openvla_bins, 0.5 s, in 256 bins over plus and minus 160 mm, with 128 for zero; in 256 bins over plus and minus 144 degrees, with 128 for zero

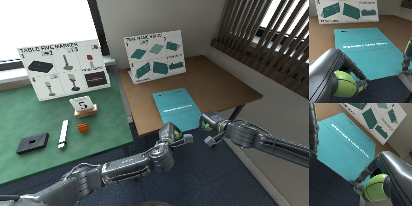R 230 111 624, -3 47 88, -32 -84 43, 0, tips 16 41 124, 17 52 125, 6 45 63, -10 43 56, -22 42 51. L 116 139 604, 60 28 75, 32 78 -54, 0, tips 15 -42 124, 17 -53 125, 6 -45 63, -10 -42 56, -22 -42 51. Base. Camera 535, 0 -72 -70

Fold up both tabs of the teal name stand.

127 126 130 111 132 124 0 128 128 128 128 128 128 128 128 128 128 128 128 128 128 128 128 127 129 111 132 124 0 129 127 128 128 127 128 128 128 128 128 127 127 128 128 128 128 128 128
